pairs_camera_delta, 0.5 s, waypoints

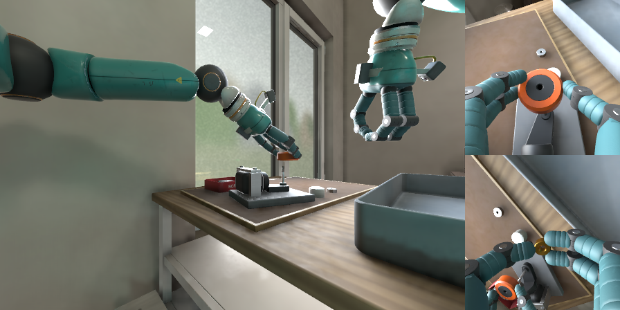R 264 -28 336, 3 95 30, -5 30 -95, 9, tips 0 -16 129, 12 10 131, -12 10 130. L 133 -9 432, 76 57 30, 28 14 -95, 43, tips 0 31 146, 12 -25 146, -12 -33 147. Base. Head 8 0. Camera 114, 0 -100 0

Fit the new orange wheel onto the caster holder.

R: grip=-3 thumb thumb_x=+0 thumb_y=+1 thumb_z=+0 index index_x=+0 index_y=-1 index_z=+0 middle middle_x=+0 middle_y=-1 middle_z=-1 | L: position x=-13 y=+9 z=-4 grip=-15 thumb thumb_x=+0 thumb_y=-6 thumb_z=-1 index index_x=+0 index_y=+1 index_z=+0 middle middle_x=+0 middle_y=+10 middle_z=-2 | base forward=+0 left=+0 turn_left=+0.0
